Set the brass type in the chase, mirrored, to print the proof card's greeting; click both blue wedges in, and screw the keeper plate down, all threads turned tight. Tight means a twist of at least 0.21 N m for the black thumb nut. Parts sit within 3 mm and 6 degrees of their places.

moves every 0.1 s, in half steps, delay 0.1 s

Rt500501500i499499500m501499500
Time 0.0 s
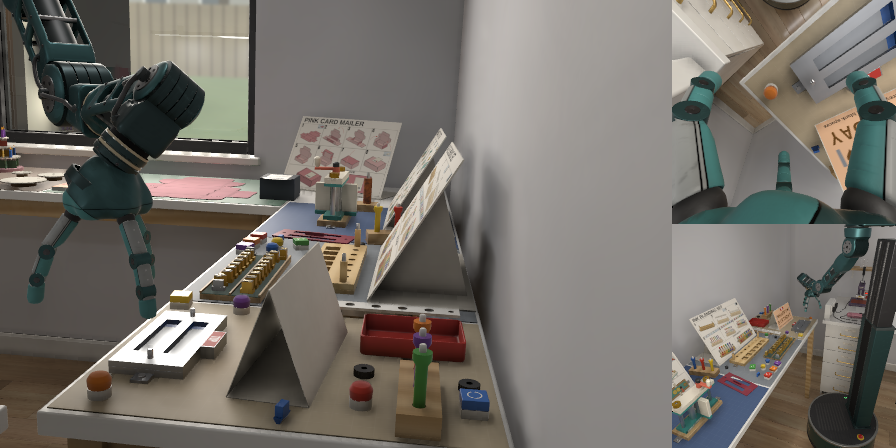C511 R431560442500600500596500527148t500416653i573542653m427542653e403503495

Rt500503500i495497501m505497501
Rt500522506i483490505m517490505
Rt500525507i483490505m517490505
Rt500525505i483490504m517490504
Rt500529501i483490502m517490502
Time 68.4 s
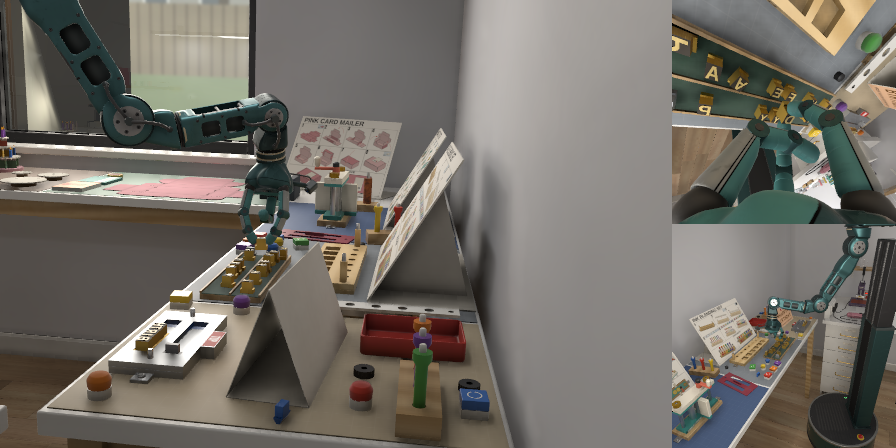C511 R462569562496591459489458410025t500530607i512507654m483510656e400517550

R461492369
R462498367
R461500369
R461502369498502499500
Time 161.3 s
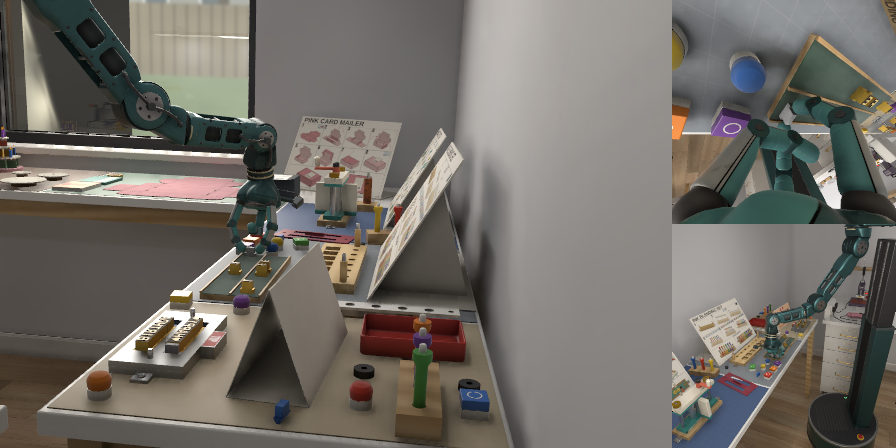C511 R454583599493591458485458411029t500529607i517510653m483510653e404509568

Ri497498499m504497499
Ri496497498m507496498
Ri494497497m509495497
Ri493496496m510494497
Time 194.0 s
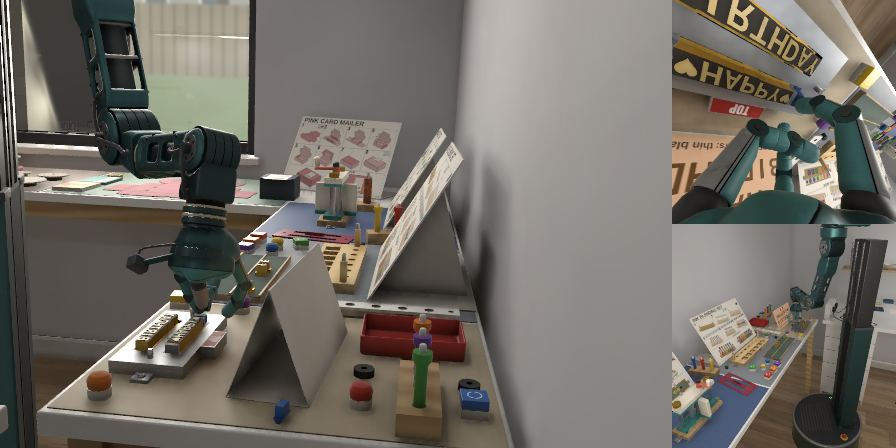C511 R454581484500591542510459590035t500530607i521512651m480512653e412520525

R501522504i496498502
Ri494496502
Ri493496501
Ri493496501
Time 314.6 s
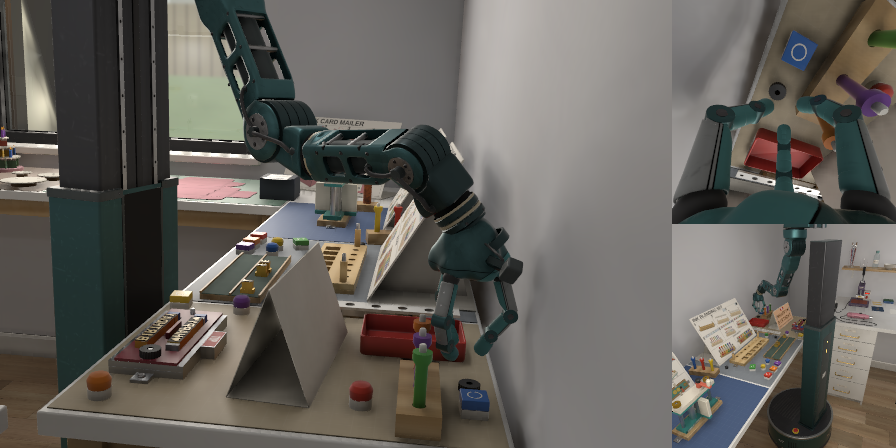C511 R540578448501600501402501519033t500478652i523513652m477513652e478514498

R520532495
R518518496t500493501
R519508499t500492501
Rt500491501
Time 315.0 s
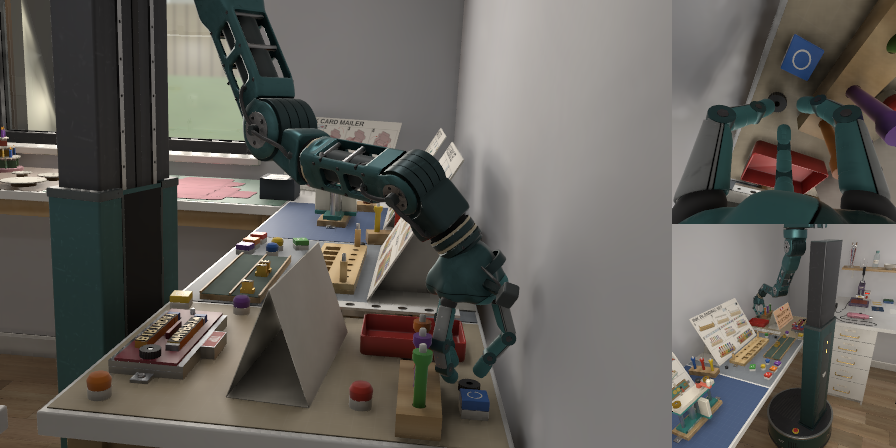C511 R540582448503600500402503519033t500478652i523513652m477513652e477514498

R517504498t500490501
hold
Rt500491501
Rt500491501
hold
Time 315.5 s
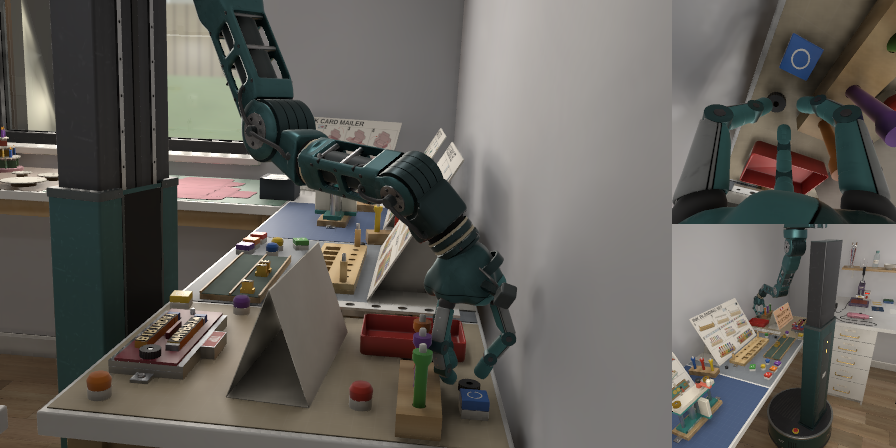C511 R540583448503600500402503519035t500474652i523513652m477513652e477514498

R523502498
R532510496501498511500t500491501
R540520496500498515500
R542526497
R542528497t500489502
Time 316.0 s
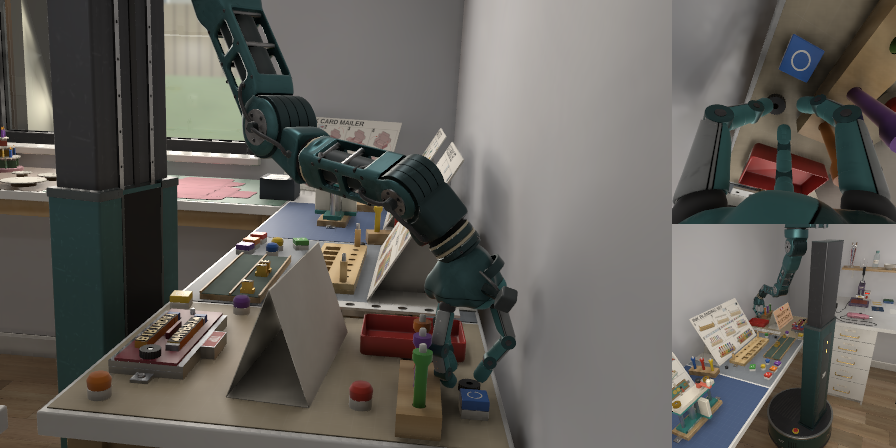C511 R540584447503600499402503519033t500477652i522513652m477513652e479512497

R542526499t500487502
Rt500486502
R518512495501500502500t500487502i500500501m501499500 B500500500
Rt500486502
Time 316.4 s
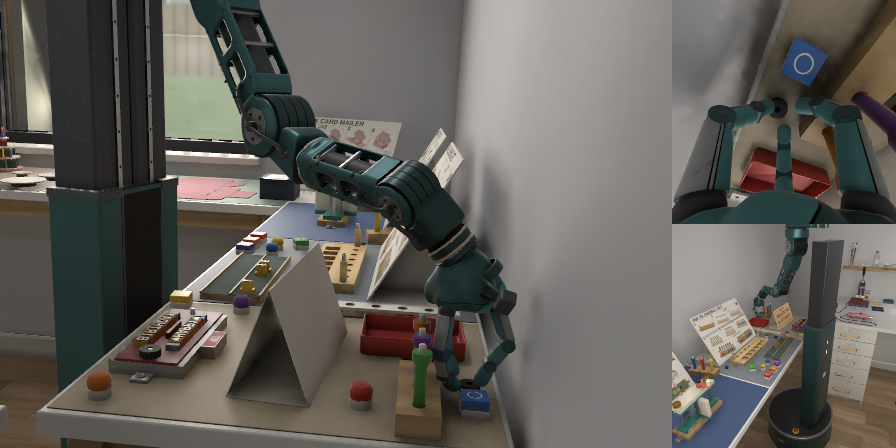C511 R541586447508600498402508519033t500475653i521512652m478513652e477514498

Ri501501501
Rt500489501
hold
hold
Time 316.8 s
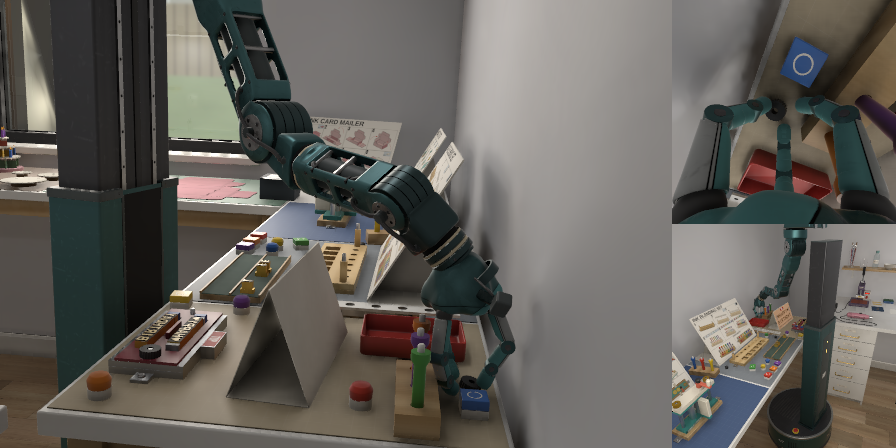C511 R540586447508600498402508519034t500474653i521512653m478512652e476514498

Rt500491501
hold
hold
Rt500492501
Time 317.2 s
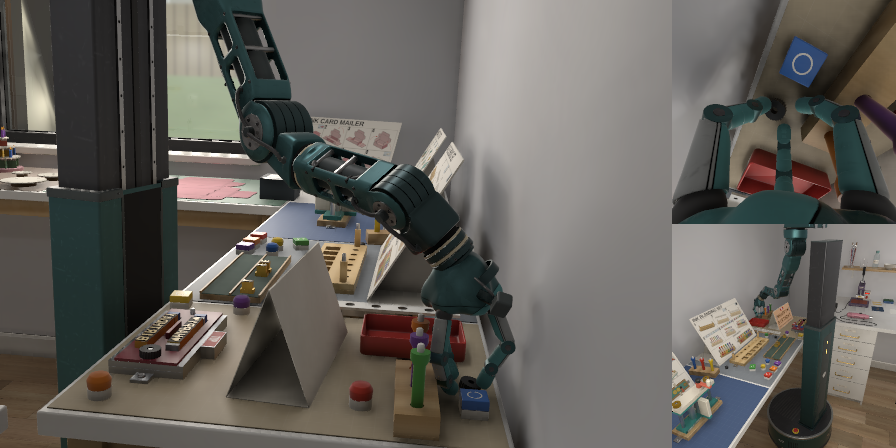C511 R540586447507600498402508519034t500474653i521512653m479512652e476514498

hold
hold
Rt500493501
hold
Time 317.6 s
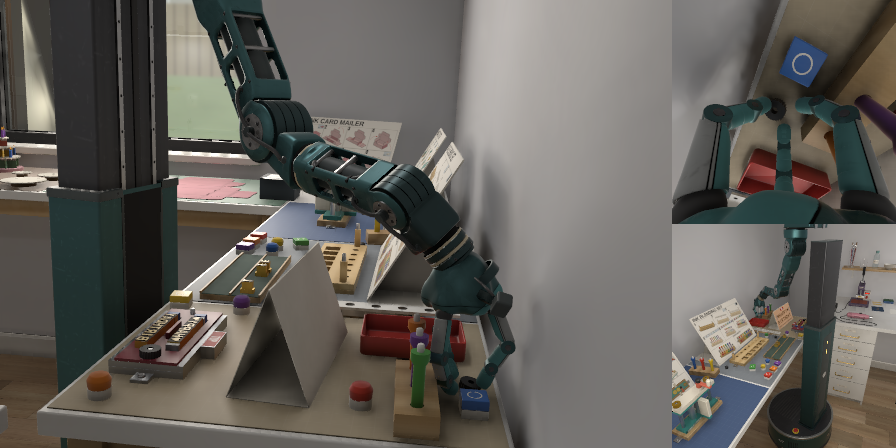C511 R540586447507600498402508519034t500474653i521512653m479512652e476514498

hold
Rt500493501
hold
Rt500494501
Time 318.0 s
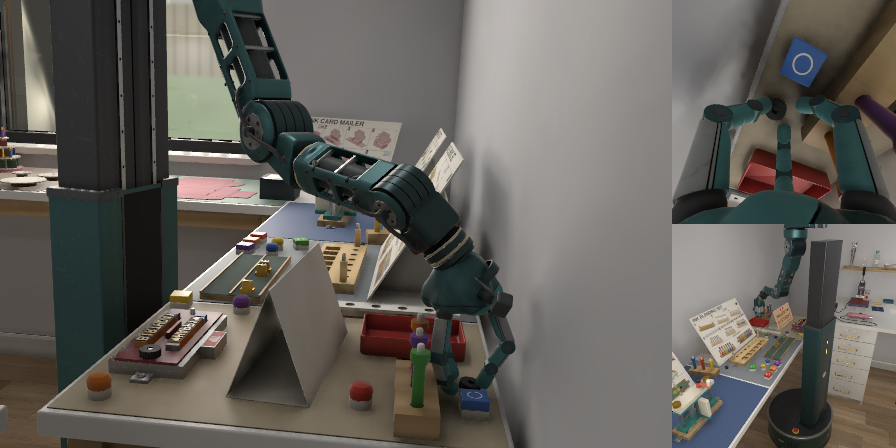C511 R540586447507600498402508519034t500474653i522512653m479512652e476514498

hold
R519502497
R516498500
R515492504
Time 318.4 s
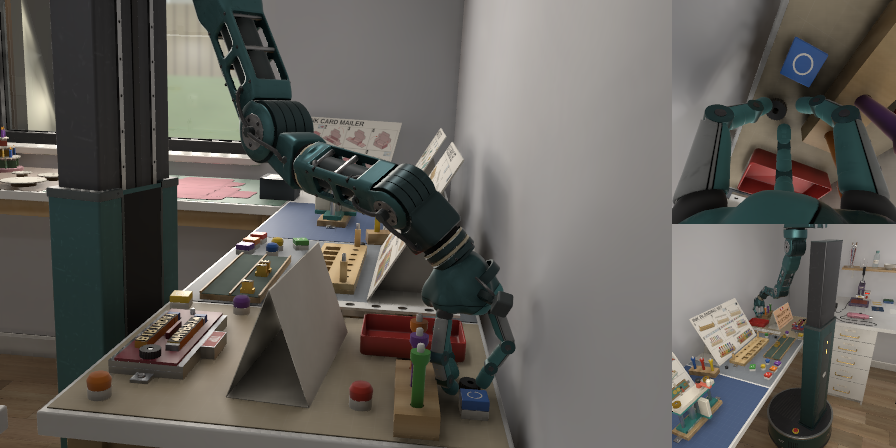C511 R540586447507600498402507519033t500475653i522512653m479512652e476515499

R514484508
R514478510
R514474510t500494500
R515474506
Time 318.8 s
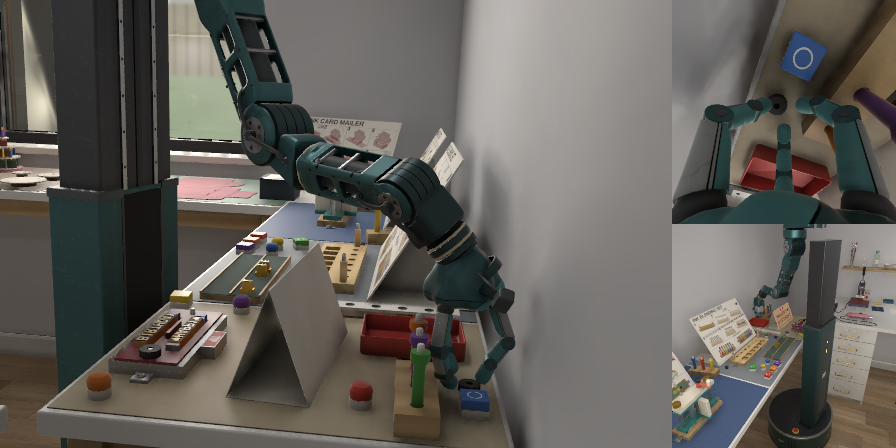C511 R540583449504600499402505520034t500474653i522512653m479512652e476515500

R514482502t500495500
hold
hold
Rt500509503i502501500m498501500
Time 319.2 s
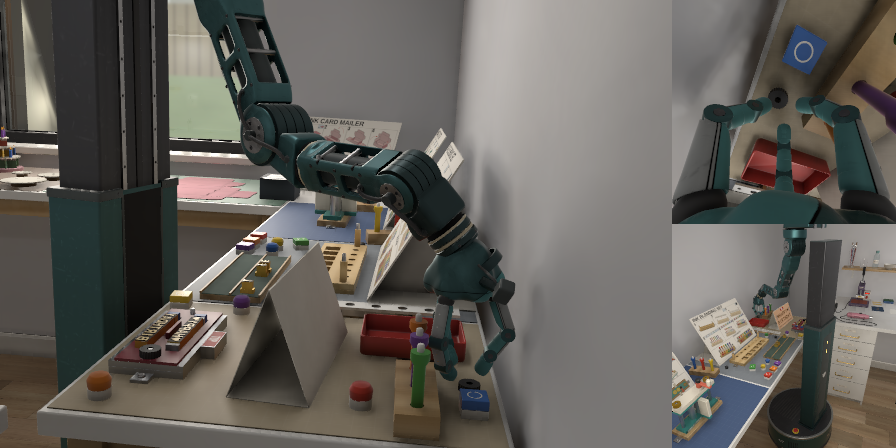C511 R540582449504600499402504519033t500474652i522512653m479512652e476516500

Rt500512500
hold
Rt500506498
Rt500503500
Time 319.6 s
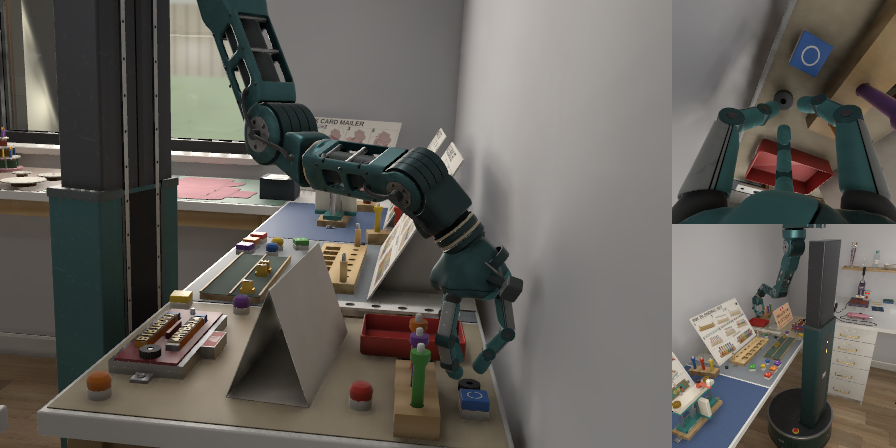C511 R542581449504600498402504519028t500486652i523513653m477513652e477515500

Rt500504500
Rt500504500
hold
hold
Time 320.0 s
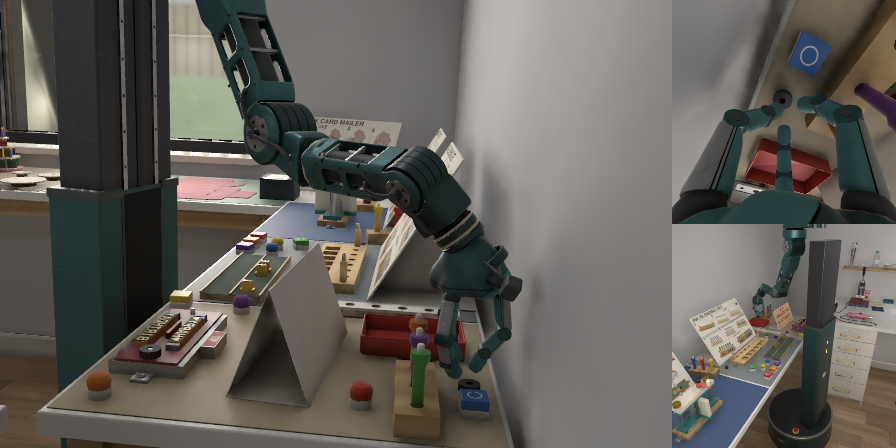C511 R542581449504600498402504519025t500491652i523514653m477513652e477515500

hold
hold
Rt500510495
Rt500526481
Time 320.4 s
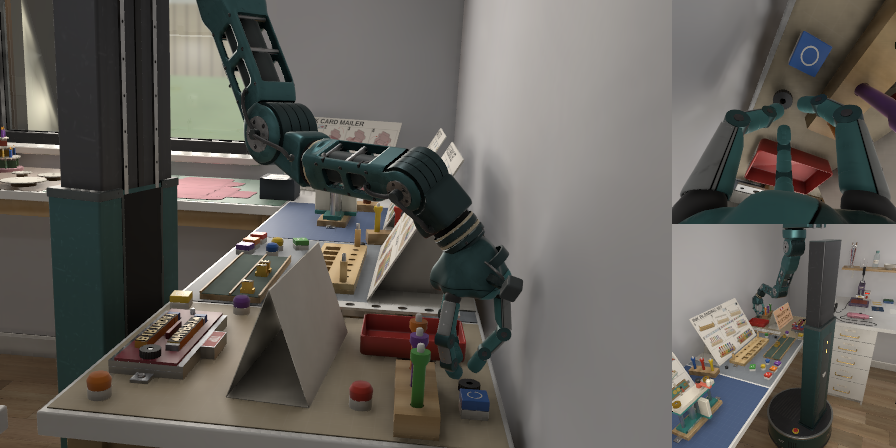C511 R542581449504600498402504519024t500493652i523514653m477513652e477515500

Rt500525481
Rt500522478
Rt500517476
Rt500511479
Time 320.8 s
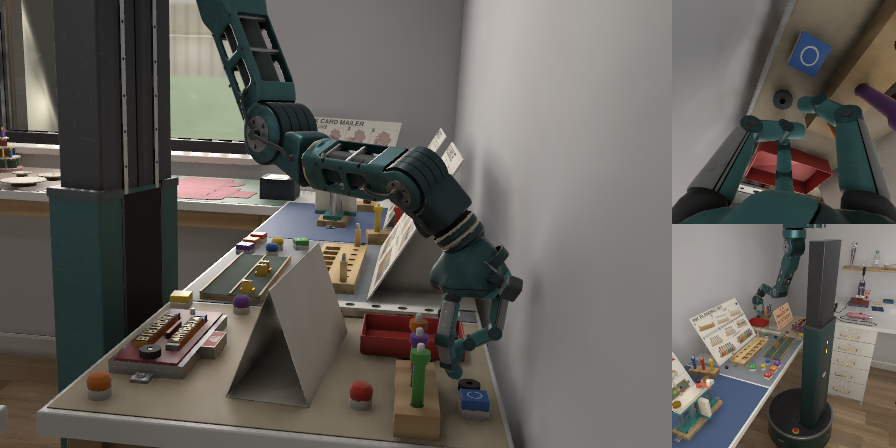C511 R542581449504600498402504519035t500524625i523514653m477513652e477515500

Rt500504490
Rt500500496
Rt500500497
Rt500500496
Rt500500495
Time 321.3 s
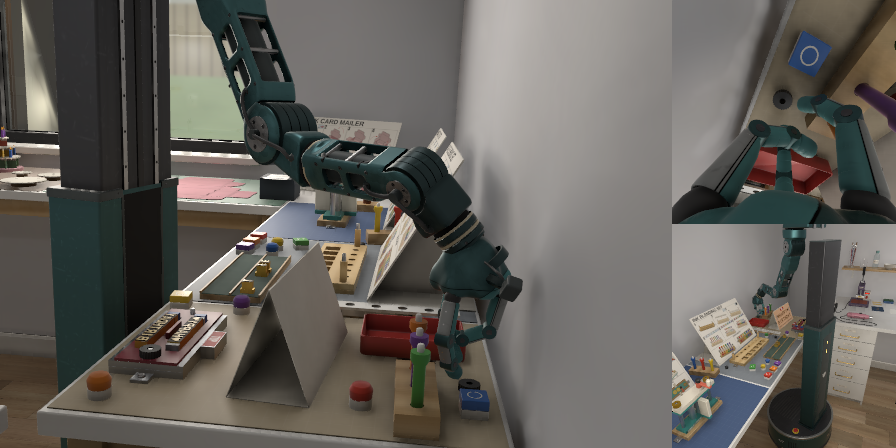C511 R542581449504600498402504519038t500529611i523514653m477513652e477515500

Rt500500495
hold
R502500499499506496500
R505500495497512489500
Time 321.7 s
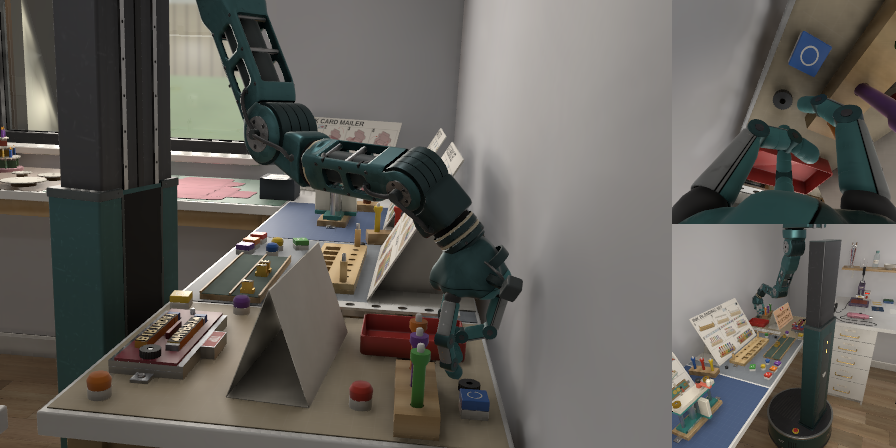C511 R542581449505600498402505520038t500529606i523514653m477513652e476515500

R508502494495516486500t500501501
R510504492496516484500
R512504493497514487500
R510504492499512489500
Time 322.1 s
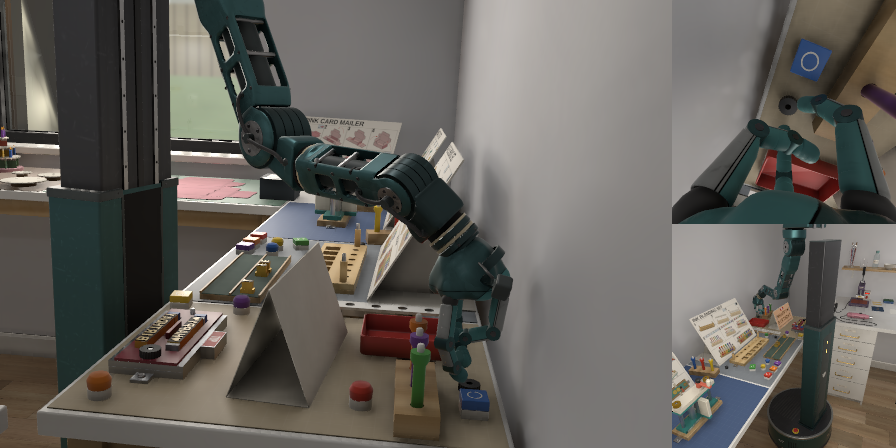C511 R544582447514599495406515531039t500530607i523514653m477513652e474517502

R507502496
R502502499499502498500
hold
hold
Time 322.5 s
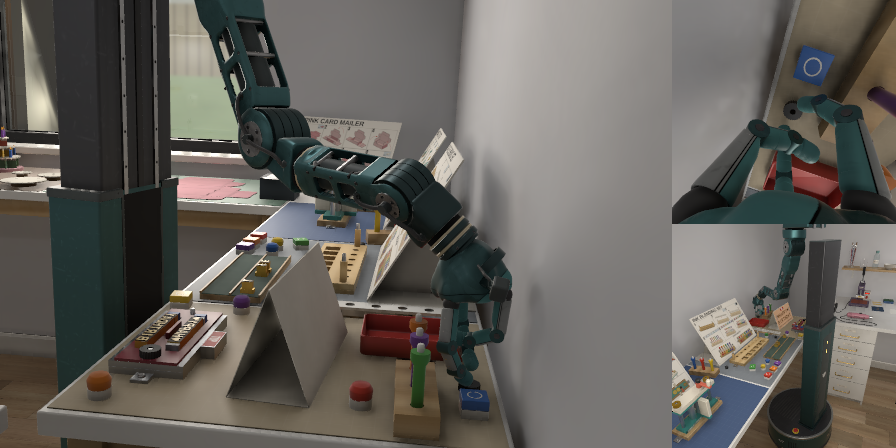C511 R545582447517598494407518533039t500530607i523514653m477513652e474517503

hold
R500510500
R500520500
R501520498501502498500
R501516498
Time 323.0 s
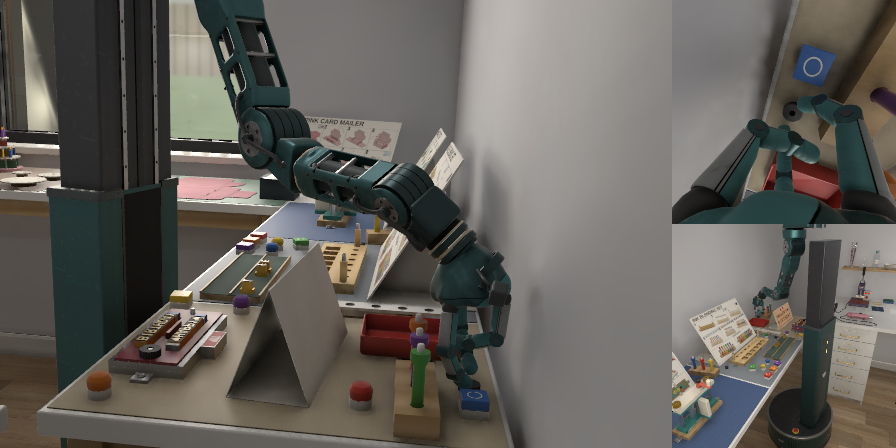C511 R545585447517598494407518533039t500530607i523514653m477513652e474517502

R500508500500500500500
hold
hold
Ri492495500m508495500
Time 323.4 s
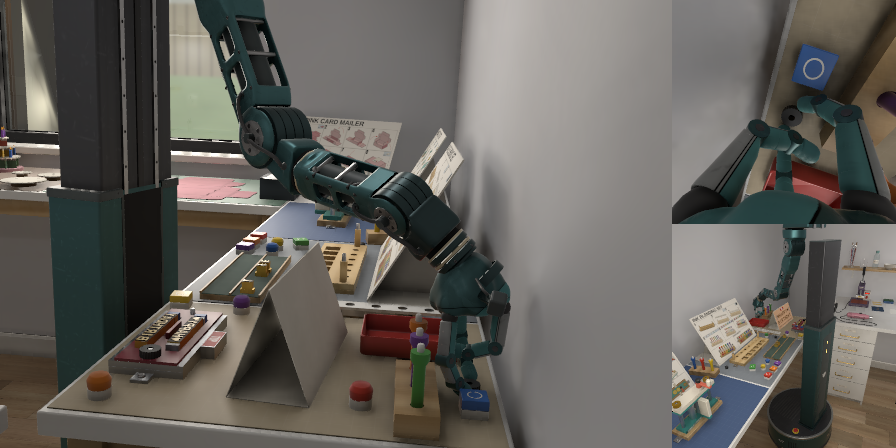C511 R545586447517598494408518534039t500530607i523514653m477513652e475517502

hold
hold
Ri491495498m509495498
R500502500i487493496m511493497
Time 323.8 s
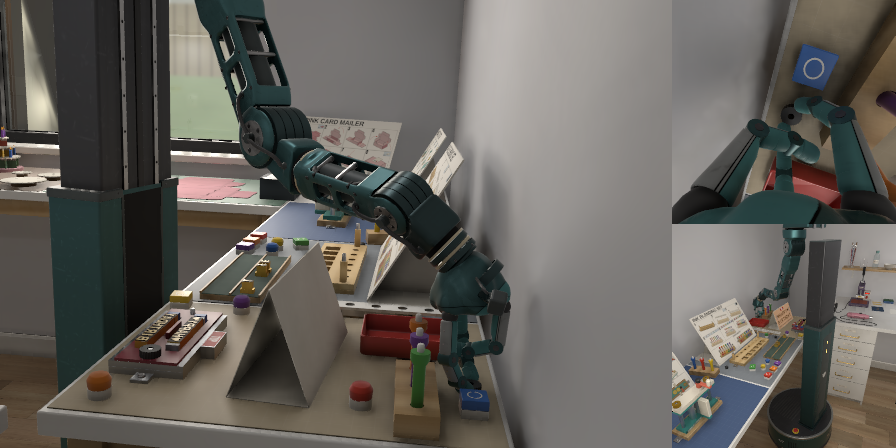C511 R545586447517598494408518534034t500530607i520512654m480512654e474517502

Ri486492494m512493496
Ri485491493m514492494
Ri485491493m515491493
Ri485491493
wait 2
R500494500
